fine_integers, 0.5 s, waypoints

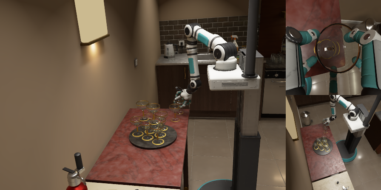R 376 -343 106, 51 -39 -77, -76 -62 -20, 87, tips 0 -55 146, 44 -15 146, 31 43 146, -27 38 146, -44 -15 146. Camera 247 1717 954, 20 -92 -35, -98 -18 -8
37555,-34311,10572,25270,-13187,10248,8725,0,-5491,14638,4438,-1457,14602,3125,4335,14646,-2746,3756,14584,-4414,-1452,14589

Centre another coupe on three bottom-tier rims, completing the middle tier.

37928,-34472,14266,25486,-12781,10310,6160,0,-3968,14462,3172,-1016,14339,2222,2601,14309,-1940,2711,14345,-3182,-1036,14344
